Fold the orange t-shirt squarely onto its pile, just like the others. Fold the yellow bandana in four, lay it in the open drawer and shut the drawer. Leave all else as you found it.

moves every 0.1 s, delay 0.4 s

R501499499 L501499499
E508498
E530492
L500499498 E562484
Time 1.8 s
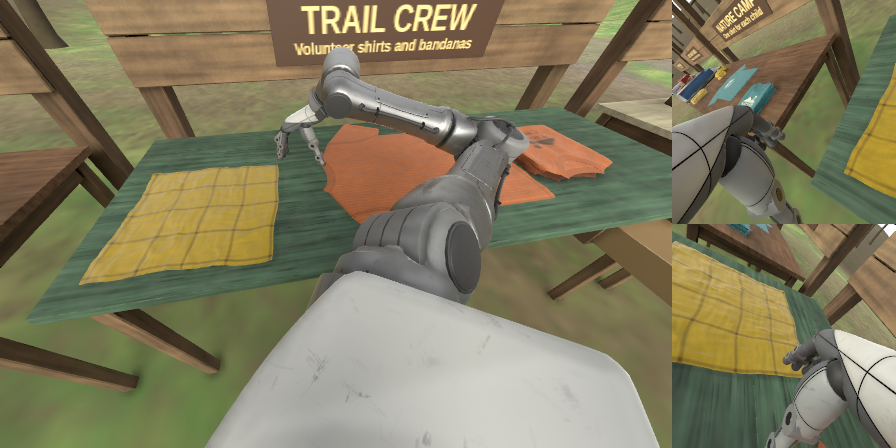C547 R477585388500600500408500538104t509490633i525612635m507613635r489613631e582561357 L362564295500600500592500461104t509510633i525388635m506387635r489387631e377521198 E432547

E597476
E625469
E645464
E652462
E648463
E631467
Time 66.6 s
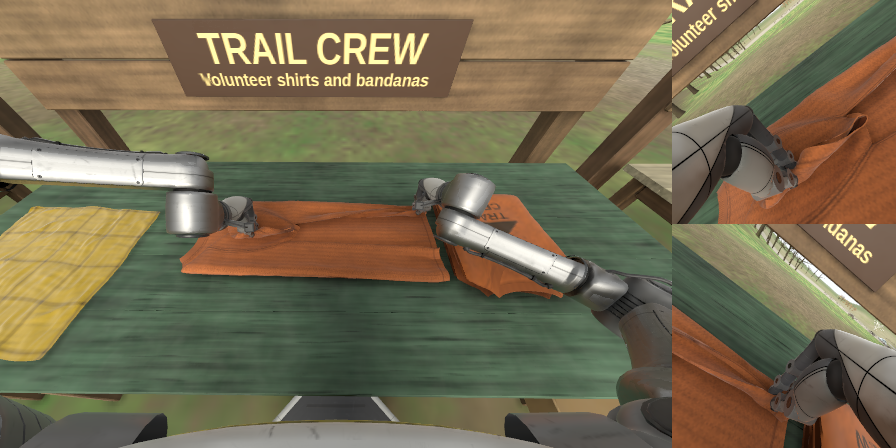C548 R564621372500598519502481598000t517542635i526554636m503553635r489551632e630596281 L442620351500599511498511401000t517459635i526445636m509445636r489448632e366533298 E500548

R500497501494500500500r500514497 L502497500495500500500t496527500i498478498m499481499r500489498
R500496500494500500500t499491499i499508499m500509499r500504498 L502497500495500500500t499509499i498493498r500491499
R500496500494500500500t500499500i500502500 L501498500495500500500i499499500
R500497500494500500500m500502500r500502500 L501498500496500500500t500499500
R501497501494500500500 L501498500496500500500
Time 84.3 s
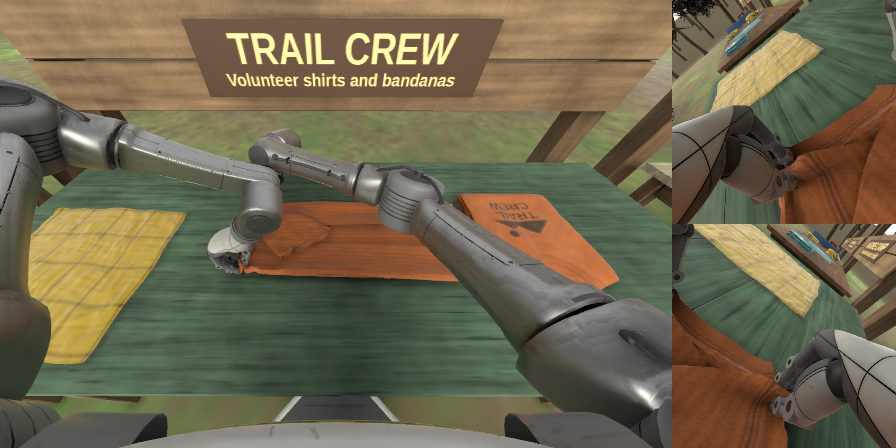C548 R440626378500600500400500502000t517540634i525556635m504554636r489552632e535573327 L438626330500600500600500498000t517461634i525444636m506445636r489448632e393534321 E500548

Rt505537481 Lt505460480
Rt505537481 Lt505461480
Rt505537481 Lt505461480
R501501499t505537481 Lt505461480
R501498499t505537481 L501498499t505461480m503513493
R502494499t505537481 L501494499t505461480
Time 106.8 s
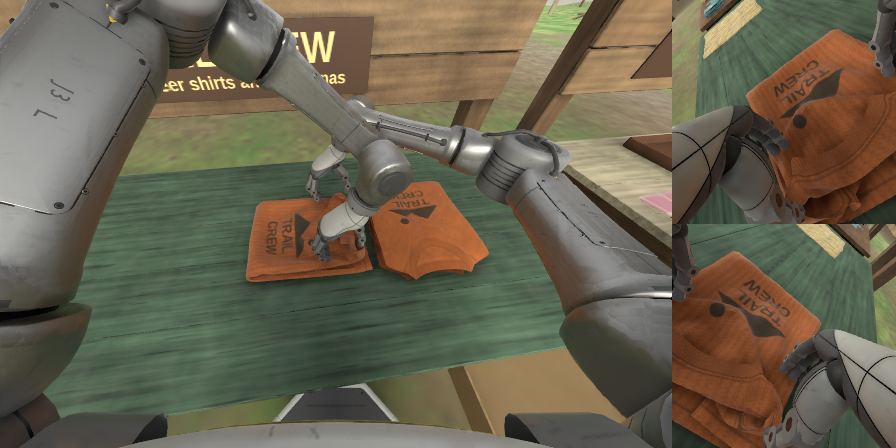C548 R498613380520598503403521488070t512508634i525594636m506594635r488594631e580558330 L505613331520598503597480512070t512492634i525407635m507406635r489406631e463498319 E500548

R497507498501500491500 L495507504501500491500
R498505498501500492500 L497505503501500491500
R501502499502500493500 L500502501501501493500
R507499499501500495500 L506499500501502494500
R512498500501500497500 L511498500501502495500
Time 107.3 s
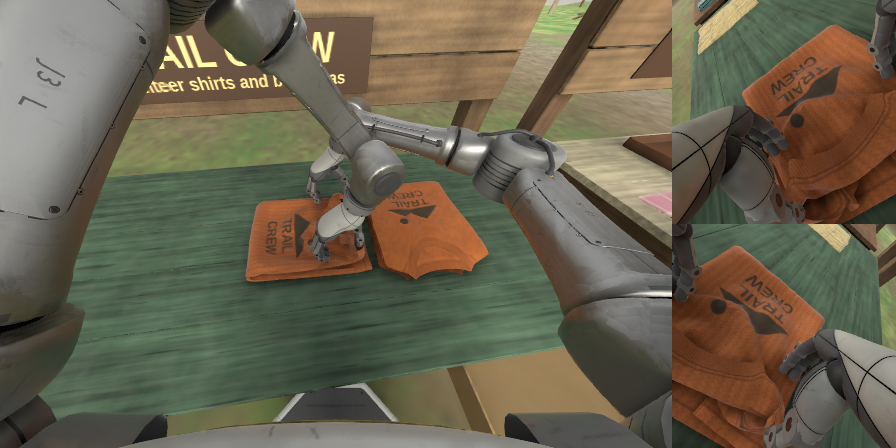C548 R498615380527596503405527488070t512508634i525594636m506594635r488594631e576557331 L504615333527596503595473512070t512492634i525407635m507406635r489406631e462495317 E500548

R515499501500500497500 L514498501501502496500
R516499501500500497500 L515498501501501496500
R515499501 L514499500501501496500
R513499501501500499500 L512499500500502497500
R512499501 L512499500500502497500
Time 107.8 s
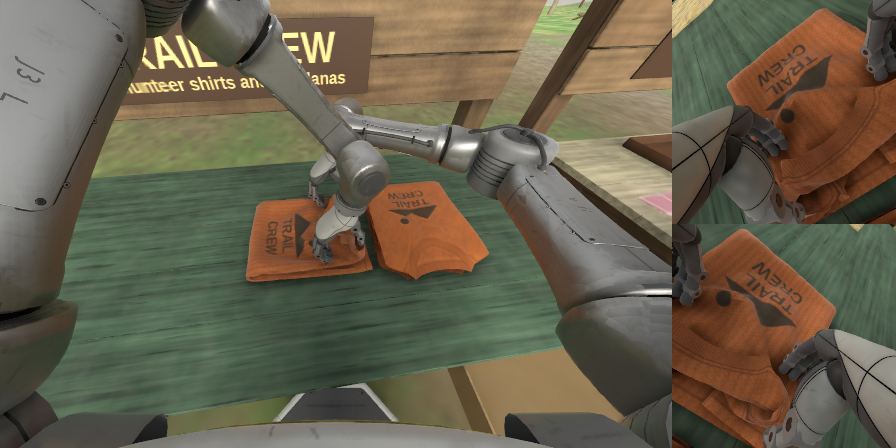C548 R500616380536593505408536488070t512508634i525594636m506594635r488594631e575556331 L506616334538593504592462510070t512492634i525407635m507406635r489406631e458496319 E500548

R512499501500500499500 L512499500500502497500
R512499501 L512499501
R513499501500500498500 L512499501501502498500
R513499501 L512498500501502497500
R512499500 L512498500500502497500
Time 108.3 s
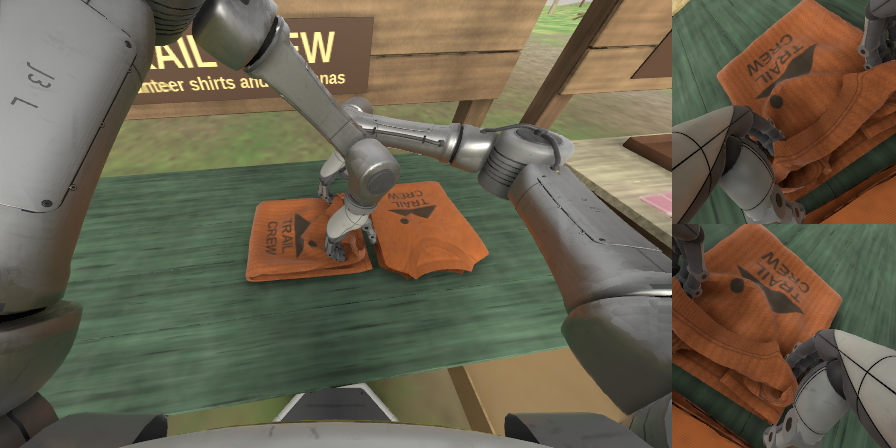C548 R509616381539592506409539488070t512508634i525594636m506594635r488594631e580555330 L514616335544590503590456507070t512492634i525407635m507406635r489406631e460498320 E500548

R512499500500500499500 L512499501500502498500
R512500501 L511500501500502498500
R513500501 L512499500500502498500
R512499501500500499500 L512499500501501497500
R512499500 L512499500501502498500e507504500
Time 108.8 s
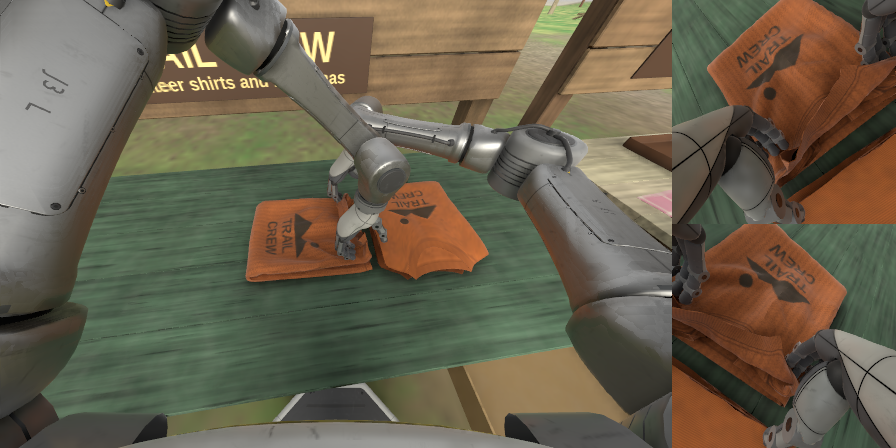C548 R516616382540591505409541488070t512508634i525594636m506594635r488594631e584555329 L521615335547588502588453504070t512492634i525407635m507406635r489406631e462500320 E500548

R512499500e506498498 L511499500500502498500
R513499501e506499498 L512499500500502499500
R512499501e507499497 L512499500500502499500
R512500501 L512500501500502499500
R512499501 L511499501500502498500
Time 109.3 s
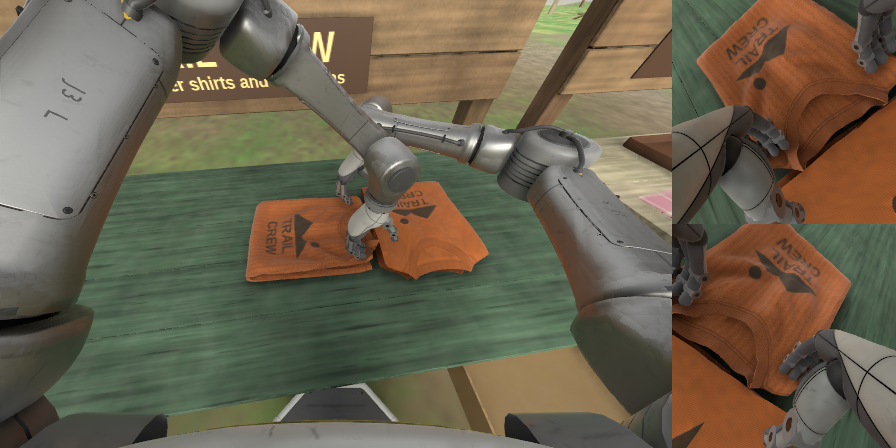C548 R522616383542591505410542488070t512508634i525594636m506594635r488594631e589555328 L528615336550587500587450500070t512492634i525407635m507406635r489406631e465501320 E500548

R511499501 L510499500
R509499500 L509499500501502499500
R507499500 L507499500
R504499500 L504499500500501499500
R502499499 L502499499
